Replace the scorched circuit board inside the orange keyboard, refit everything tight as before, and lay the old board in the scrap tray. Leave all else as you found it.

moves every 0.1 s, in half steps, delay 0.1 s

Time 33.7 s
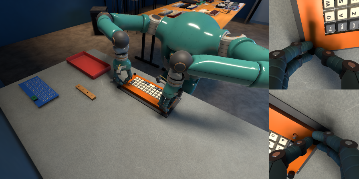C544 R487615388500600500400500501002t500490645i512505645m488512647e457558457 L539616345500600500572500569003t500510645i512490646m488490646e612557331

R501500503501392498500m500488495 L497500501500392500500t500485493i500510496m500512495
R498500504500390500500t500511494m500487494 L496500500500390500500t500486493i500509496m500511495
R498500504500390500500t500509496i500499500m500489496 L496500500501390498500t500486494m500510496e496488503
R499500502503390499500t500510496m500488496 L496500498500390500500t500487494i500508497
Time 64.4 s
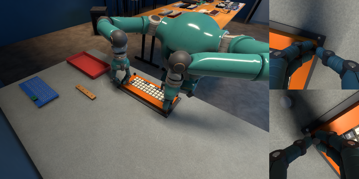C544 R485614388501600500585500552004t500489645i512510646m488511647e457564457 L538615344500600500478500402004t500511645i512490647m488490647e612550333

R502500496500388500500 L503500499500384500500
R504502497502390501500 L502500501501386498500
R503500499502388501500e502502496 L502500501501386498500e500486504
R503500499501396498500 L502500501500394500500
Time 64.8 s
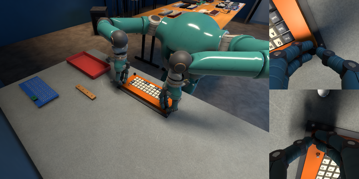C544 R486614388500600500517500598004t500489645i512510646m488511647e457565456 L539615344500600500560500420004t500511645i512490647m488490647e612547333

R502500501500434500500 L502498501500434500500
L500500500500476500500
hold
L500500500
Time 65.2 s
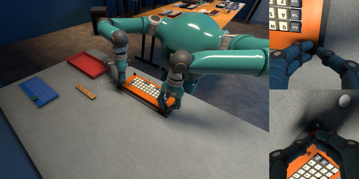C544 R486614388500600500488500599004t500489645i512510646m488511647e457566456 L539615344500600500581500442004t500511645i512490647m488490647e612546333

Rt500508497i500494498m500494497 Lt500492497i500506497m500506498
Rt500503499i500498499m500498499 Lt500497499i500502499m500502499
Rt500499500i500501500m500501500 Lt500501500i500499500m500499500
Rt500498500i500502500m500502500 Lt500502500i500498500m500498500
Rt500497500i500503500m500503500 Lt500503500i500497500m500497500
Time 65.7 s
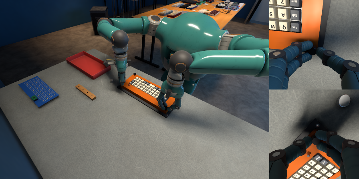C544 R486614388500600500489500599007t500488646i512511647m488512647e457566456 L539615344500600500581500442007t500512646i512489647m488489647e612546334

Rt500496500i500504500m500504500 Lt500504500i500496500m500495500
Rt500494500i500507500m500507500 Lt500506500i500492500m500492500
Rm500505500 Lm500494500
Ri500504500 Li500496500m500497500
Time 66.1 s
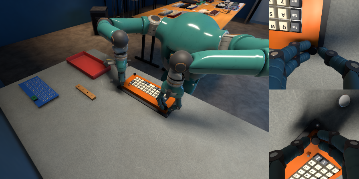C544 R486614388500600500489500599017t500483646i512516647m488517647e457566456 L539615344500600500581500442017t500517646i512484647m488483647e612546334

Rm500501500 Li500499500
hold
R500498500
L499498502
R500496500 L499496502
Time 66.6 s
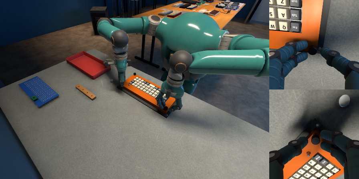C544 R486614388500600500489500599021t500481646i512519647m488519647e457566456 L539615344500600500581500442021t500519646i512481647m488481647e612546334

R499496502500502500500 L500494500500504500500
R499494502500520500500 L498494499500522500500
R500492500500542500500 L498492499500546500500
R498490499500566500500e501486503 L498490499500574500500
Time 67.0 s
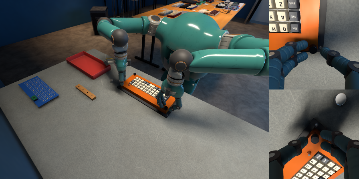C544 R486613388500600500499500600021t500481646i512519647m488519647e457565456 L539614344500600500574500432021t500519646i512481647m488481647e612546334

R498488499500584500500 L499486497500596500500
R500486500498594499500 L500486500500608500500
R501490503498596499500 L504494505500608500500
R504492509499598502500e498486508 L508494511500608500500
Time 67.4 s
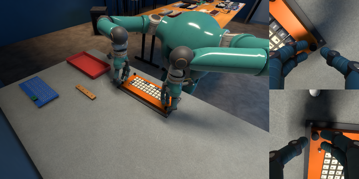C544 R486610388500600500566500575021t500481646i512519647m488519647e457563457 L539611344500600500500500400021t500519646i512481647m488481647e612548333

R511498514500598500500e498486508 L512498515500610500500e509502500
R514500516500598500500e497492510 L514500516500610500500
R514500516500598500500e495494509 L514500516500610500500
R514500516500596500500e499488511 L513500518502608501500
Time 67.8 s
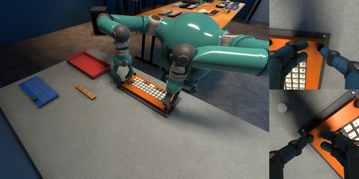C544 R489610391500600500599500510021t500481646i512519647m488519647e457560459 L542611348500600500426500433021t500519646i512481647m488481647e614549333

R513502518500598500500 L514502516502608501500
R514500516499598502500 L514502516500608500500
R514500516498596499500 L514502516500610500500
R514500516498596499500 L512500515500610500500e505506498
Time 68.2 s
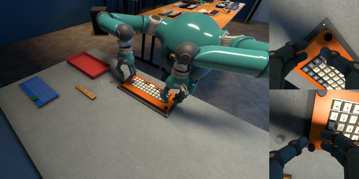C544 R492610395500600500580500440021t500481646i512519647m488519647e456559461 L545611351500600500400500510021t500519646i512481647m488481647e617552332

R514502516500598500500 L513500518500608500500e507502499
R516502517500598500500 L513500518500610500500e507502499
R514502516500596500500 L514502516500608500500
R514500516500598500500e501486507 L514502516500608500500
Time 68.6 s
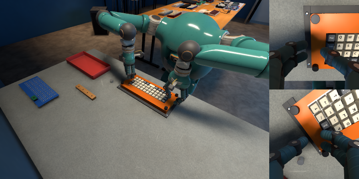C544 R495610399500600500519500402021t500481646i512519647m488519647e456557463 L548611355500600500440500580021t500519646i512481647m488481647e618552331

R514500516498598499500e502482510 L514502516501610498500
R514500516498596499500 L512500515501608498500
R513500518500598500500 L514500516502610501500e507506499
R514500516500598500500 L514500516502610501500e507504499
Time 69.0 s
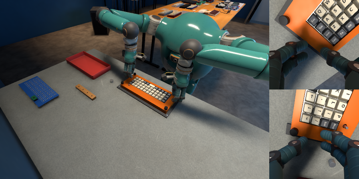C544 R498610403500600500448500415021t500481646i512519647m488519647e456554465 L551611359500600500519500598021t500519646i512481647m488481647e620554331

R516500517500596500500 L514502516500608500500e505506498
R513502518500598500500 L511502517500610500500e504510497
R514502516500598500500 L511500517500610500500e503506499
R514500516498598499500 L514500516500608500500
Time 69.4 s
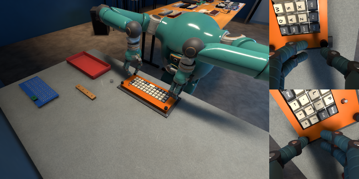C544 R501611406500600500404500472021t500481646i512519647m488519647e456551466 L554612363500600500585500552021t500519646i512481647m488481647e620556330

R514500516499594502500 L514502516500606500500
R511508513500584500500 L511508513501596498500
R509516509500572500500 L509514509501582498500e501510498
R503520506500552500500e500498500 L503520506500556500500e504508502
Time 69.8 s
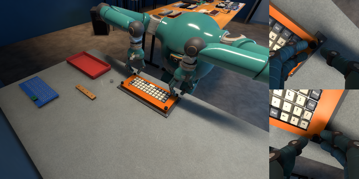C544 R504612409500600500406500535021t500481646i512519647m488519647e456550467 L556613365500600500598500482021t500519646i512481647m488481647e621559330

R502520501500530500500 L501520503500532500500
R500512500 L500514500500514500500
R500506500500502500500
hold
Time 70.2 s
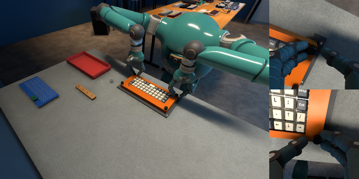C544 R504615409500600500412500548021t500481645i512519647m488519647e456550467 L556616366500600500595500468021t500519646i512482647m488482647e621560330

hold
R498500499t500505500i500495500m500495500 L501502498t500495500i500505500m500505500
R498498499 L501500498
Rt500505500i500495500m500495500 Lt500495500i500505500m500505500
R500498500t500505500i500495500m500495500 L500500500t500495500i500505500m500505500
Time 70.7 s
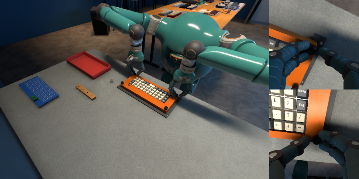C544 R504615409500600500412500548013t500485645i512515647m488515647e456550467 L557616366500600500595500468012t500515646i512485647m488486647e621560330

Rt500505500i500495500m500499500 Lt500495500i500501500m500505500
Rt500505500i500495500 Lt500495500m500502500
Rt500501499i500499499m500498499 Lt500499499i500502499
R500500500500498500500t500508496i500493497m500490497 L500500500500498500500t500492496i500509497m500508497
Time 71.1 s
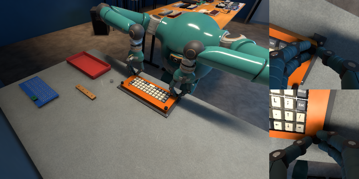C544 R504615409500600500412500548008t500489646i512512647m488515647e456550467 L556616366500600500595500468008t500511646i512486647m488487647e621560330

R500500500500482500500t500515492i500488494m500485494 L500500500500482500500t500484492i500515494m500515494
R502500501500462500500i500487494m500485494 L502500501500462500500t500478488i500519492m500519491
R502500501500448500500t500515492i500489495 L502500501500448500500m500517492
R502498501500438500500t500514493 L499498502500438500500m500517492
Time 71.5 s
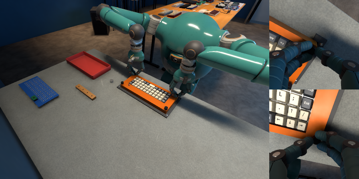C544 R504615410500600500403500524004t500490644i512510646m488512647e456551467 L557616366500600500600500493003t500509645i512489646m488490646e621560330

R501498503500428500500i500490496 L499498502500428500500e499490502
R499498502500428500500 L499498502500426500500
R500498500500454500500t500515493i500489496m500486494 L500498500500454500500
L500498500500484500500
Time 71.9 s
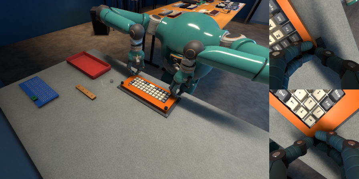C544 R504615410500600500402500478004t500490644i512509646m488512647e456553467 L557616366500600500592500538003t500509645i512489646m488490646e621558330

Rt500516492i500488495m500485494
R500500500500500500500t500519490i500487494m500483492
Rt500521489i500485493m500482492
hold
hold
Rt500520489
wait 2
R500498500500454500500t500517491i500488495m500484493e499500502 L500496500500454500500t500482491i500515494m500515494
